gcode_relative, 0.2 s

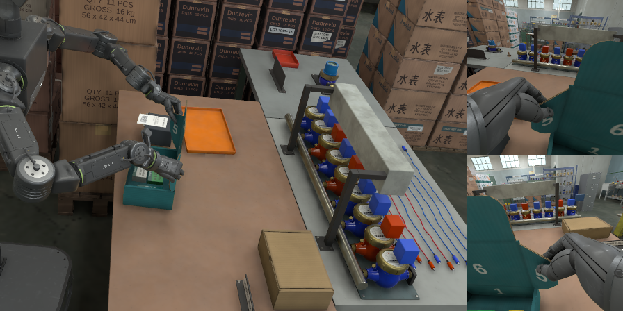R 587 -177 1032, 19 67 -71, 96 -27 0, 0, tips 13 33 104, 16 43 105, 4 43 105, -10 41 102, -24 39 92. L 581 121 1033, 37 -59 -72, -85 -53 0, 0, tips 13 -34 105, 15 -44 105, 3 -44 105, -10 -43 102, -23 -41 92. Base. Camera 526 -1578 2053, 14 82 -55, 98 -5 18

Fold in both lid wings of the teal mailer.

T1 G91 G1 X-5.8 Y3.5 Z-0.2 A-0.1 B0.0 C-10.1 S0.0
T2 G91 G1 X-4.3 Y-9.5 Z-0.6 A0.0 B-0.1 C0.5 S0.2
T2 M100 (middle) -0.1 1.1 -0.6
